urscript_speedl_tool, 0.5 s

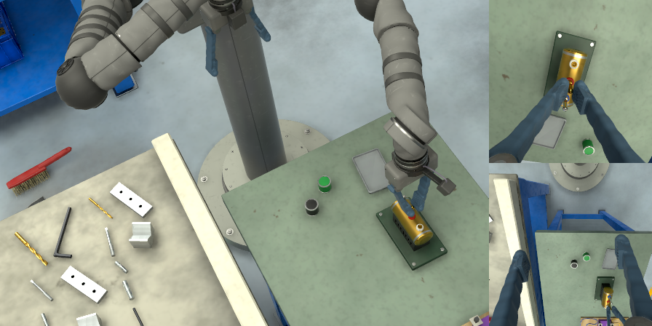R -211 1222 1051, 0 100 0, 82 0 58, 124. L 128 1441 764, 3 99 -11, -87 -3 -50, 7. Camera 1575, -14 84 53, 99 16 0

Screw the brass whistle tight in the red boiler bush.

speedl(in_tool([0.000, 0.000, 0.000, 0.00, 0.00, 0.00]), a=5) # right
rq_move(0) # right
speedl(in_tool([0.000, 0.000, 0.000, -0.02, 0.00, 2.02]), a=5) # left
rq_move(241) # left
